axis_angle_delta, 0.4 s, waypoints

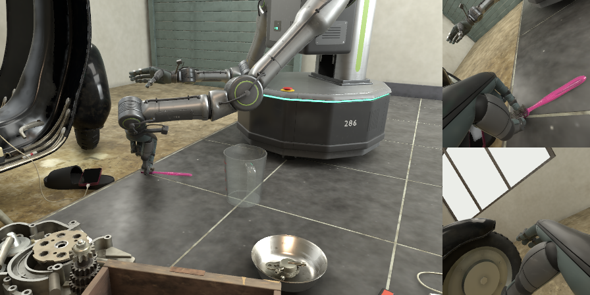R 661 -509 210, 85 45 -26, 52 -80 31, 114, tips 18 -13 147, 25 124 148, 5 125 149, -15 125 145, -33 123 122. L 677 169 20, 7 -3 -100, 32 95 0, 6, tips 18 -40 148, 19 -74 149, 8 -54 74, -12 -52 66, -26 -50 61. Camera 712 1261 485, -24 -91 -34, -97 26 1

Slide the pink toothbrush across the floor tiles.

right position: 0.0 0.0 0.0; rotation: -0.78 -0.62 -0.04 0.1
left position: -4.6 -3.2 0.0; rotation: 0.01 0.01 -1.00 18.6; gripper: 0.0; thumb: 0.1 -1.0 -0.3; index: 0.1 1.0 -0.3; middle: 0.0 0.0 0.0; ring: 0.0 0.0 0.0; little: 0.0 0.0 0.0
